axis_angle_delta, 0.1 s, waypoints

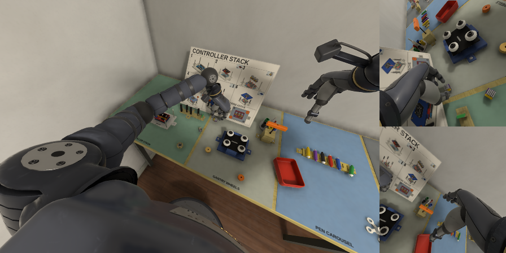R 524 -158 1093, 0 0 -100, 100 0 0, 96, tips 15 -12 123, 21 106 124, 4 106 125, -13 107 122, -28 104 102. L 571 105 856, -2 16 -99, -12 98 16, 14, tips 15 -26 124, 15 -66 125, 6 -43 74, -10 -40 66, -22 -39 59. Head 27 53. Camera 116 33 1361, 53 27 -80, 45 -89 0

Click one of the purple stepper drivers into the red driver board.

right position: 0.0 0.0 0.0
left position: 0.1 -0.1 -1.0; rotation: 0.00 -0.91 -0.41 0.1; gripper: 1.3; thumb: 0.0 0.0 0.0; index: 0.0 0.0 -0.1; middle: 0.0 0.0 0.0; ring: 0.0 0.0 0.0; little: 0.0 0.0 0.0
head: -0.6 0.1
